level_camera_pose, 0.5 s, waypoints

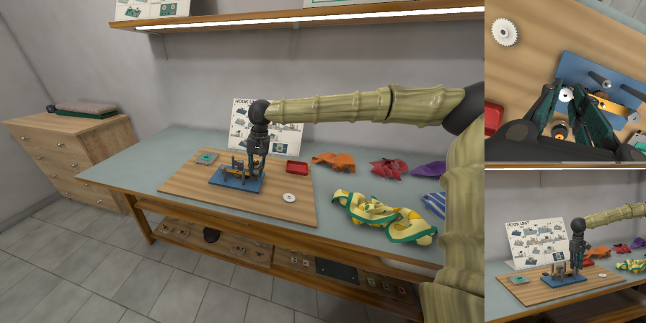R 57 384 542, -2 100 1, -98 -2 21, 22. Base. Head -7 32. Camera 467, 0 54 84, 100 0 0
R514596386498600501402498521022 B500500500 E500500

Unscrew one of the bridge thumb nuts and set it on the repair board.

R515596385498600501403498477013
